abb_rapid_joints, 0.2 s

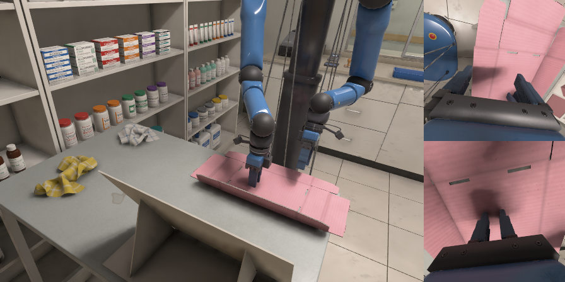R joints -31 19 68 0 -87 -59, 480 24 835, 0 0 -100, -100 0 0, 25. L joints -17 -25 120 -7 -75 -72, 351 157 886, 36 0 -93, 93 -1 36, 94. Torso joints 781. Base. Camera 1242 257 1439, -76 -41 -50, -50 87 4
T_ROB_R: MoveAbsJ [-31.0,18.8,67.8,-0.1,-86.6,-58.9], vmax, fine, tool0;
T_ROB_R: g_MoveTo 24.8;
T_ROB_L: MoveAbsJ [-17.4,-25.1,120.4,-6.7,-75.0,-72.3], vmax, fine, tool0;
T_ROB_L: g_MoveTo 94.0;
Set_torso [780.9];
Set_base [0.0,0.0,0.0];

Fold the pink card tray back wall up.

T_ROB_R: MoveAbsJ [-30.9,19.2,65.6,-0.1,-85.2,-59.0], vmax, fine, tool0;
T_ROB_R: g_MoveTo 25.0;
T_ROB_L: MoveAbsJ [-20.5,-30.9,119.4,-11.4,-60.4,-66.4], vmax, fine, tool0;
